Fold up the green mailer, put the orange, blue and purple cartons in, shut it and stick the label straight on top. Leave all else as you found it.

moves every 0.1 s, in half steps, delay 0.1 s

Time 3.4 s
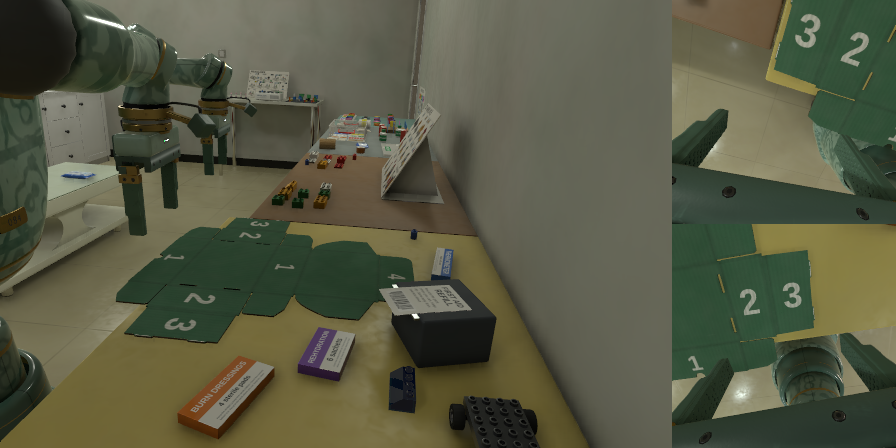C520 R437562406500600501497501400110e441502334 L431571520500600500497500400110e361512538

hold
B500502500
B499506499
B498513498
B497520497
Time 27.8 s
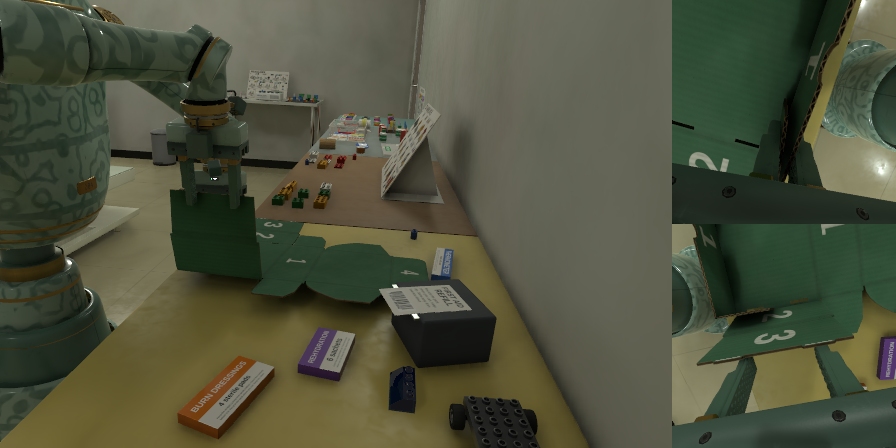C520 R454560419501600509599500488060e413503357 L441595477501598482400503508010e421546557

R544490429
R585500456
R604506475
R608506481
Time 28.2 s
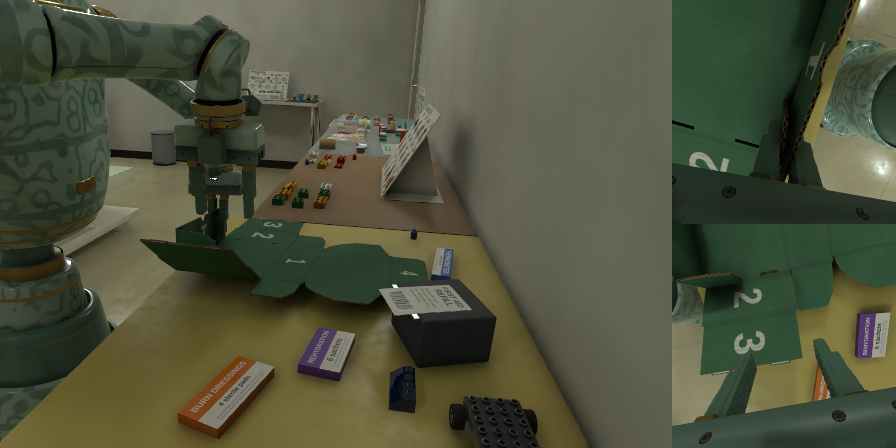C520 R466559406501600510599500488060e409503352 L441595477501598483400503508010e421546557

R608506484
R602514486
R565536494496500498500
R524560502493500498500
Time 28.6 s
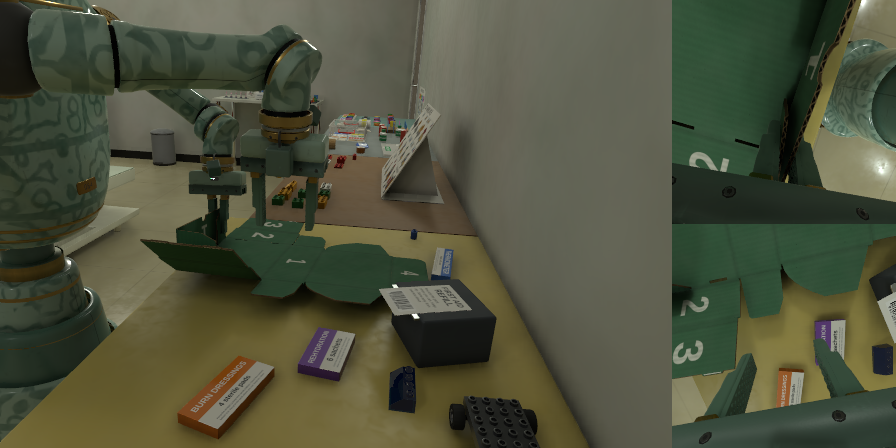C520 R487562402500600510599501488060e420505366 L441595477501598483400503508010e421546557

R499582508492500499500
R493592510492500499500
R493564508493500498500
hold
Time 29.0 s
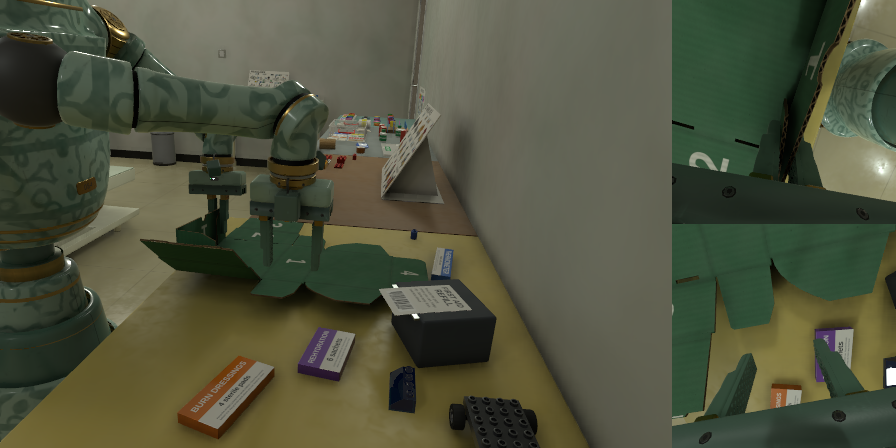C520 R488579403500600504599501488060e422514372 L441595477501598483400503508010e421546557

R497500500
hold
R500506500
R498534504498500501500
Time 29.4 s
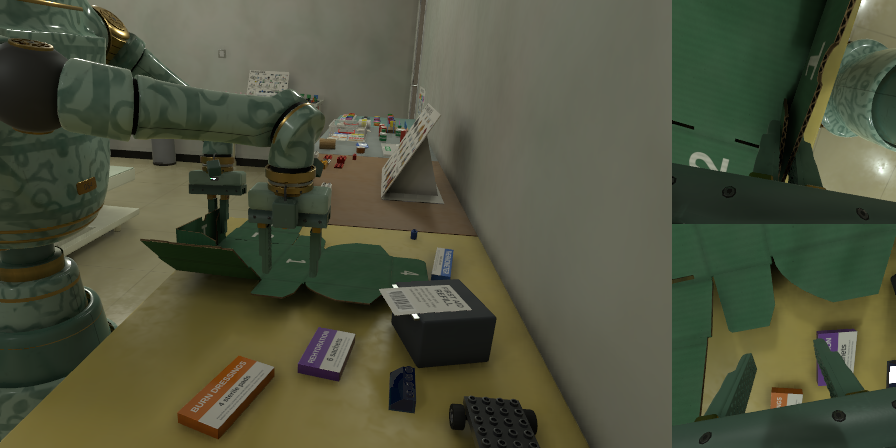C520 R487580404501600504599499489060e421515372 L441595477501598483400503508010e421546557

R498562507
R499568508
R499554508
R500524513
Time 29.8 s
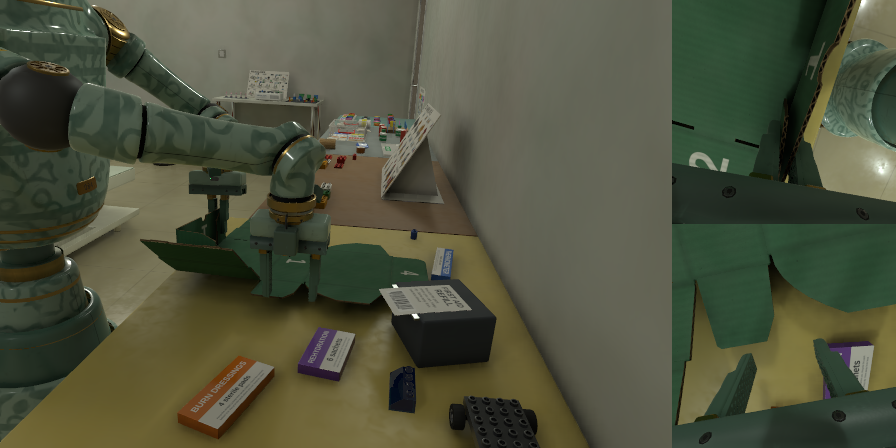C520 R487592405500600503599500488060e422520376 L441595477501598483400503508010e421546557

R500498520499500498500
R502480523
R504472525
R504466525e510476507
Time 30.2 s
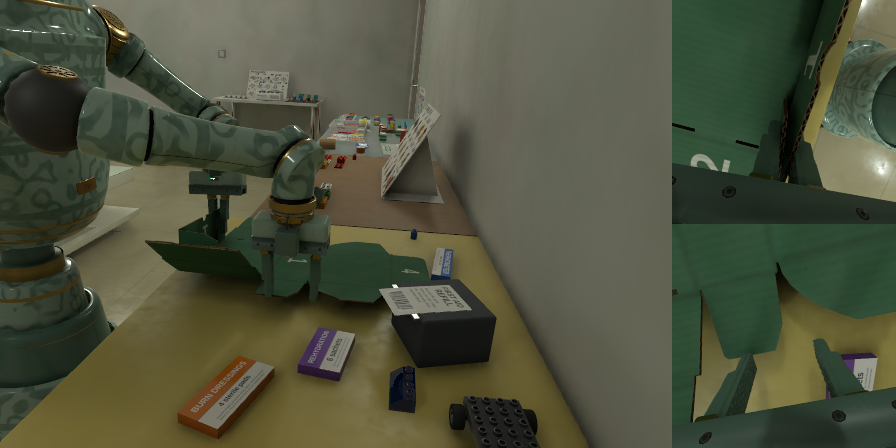C520 R488592409501600502599500488060e422522378 L441595477501598483400503508010e421546557

R502464529
R502464533
R503468540
R505476546503500500500 L499500498500500500500
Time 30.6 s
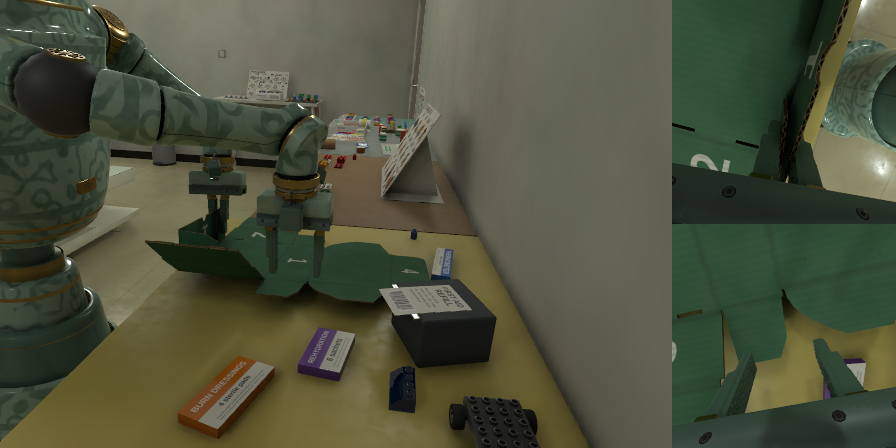C520 R489584415501600502599500488060e425517380 L441595477501598483400503508010e421546557

R506490551507500500500 L498502497504500499500e500506490
R504508545509500498500 L498504497510500500500
R502522539509500498500 L498504494512500499500
R502538536509500498500 L499504496513500500500
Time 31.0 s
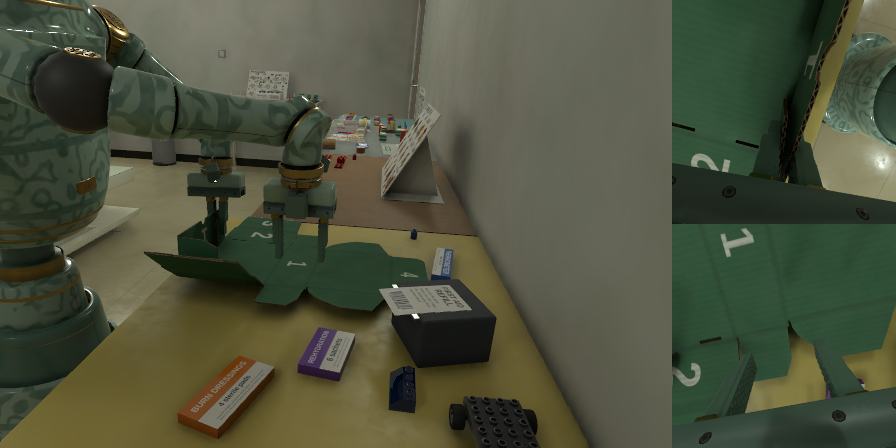C520 R490584425501600507599500488060e427517385 L441596477502599488400503508010e422547554

R504546535509500498500 L499506496514502499500
R502550533 L499504496514500499500
R503548528 L498504497512500499500
R502542523497500500500
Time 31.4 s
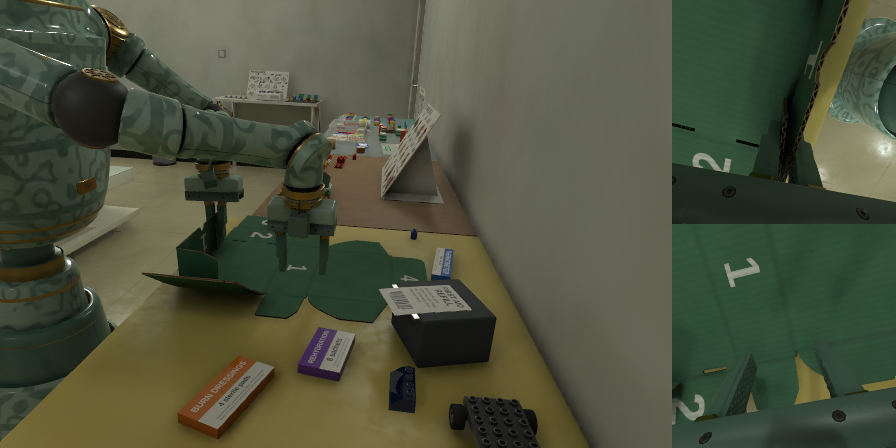C520 R490594432501599512599500488060e427522392 L441597476503600497400503508010e425546549

R502534519494500499500 L500502500
R501526512
R500514507497500500500
R500468503
